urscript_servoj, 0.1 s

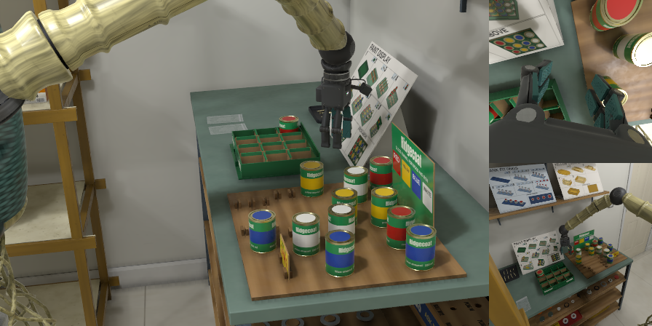R joints 115 19 29 73 -43 -54 86, 916 -230 971, 0 0 -100, -89 -46 0, 71. Torso joints 734. Base. Camera -255 -1405 1574, 55 74 -37, 79 -61 -5
servoj([2.0024, 0.3333, 0.4990, 1.2693, -0.7463, -0.9479, 1.5096])
rq_move(93)
set_torso([0.734])
set_base([0.000, 0.000, 0.0000])

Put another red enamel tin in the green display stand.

servoj([1.9989, 0.3627, 0.4662, 1.2281, -0.7202, -0.9581, 1.5856])
set_base([0.000, 0.000, -0.0002])
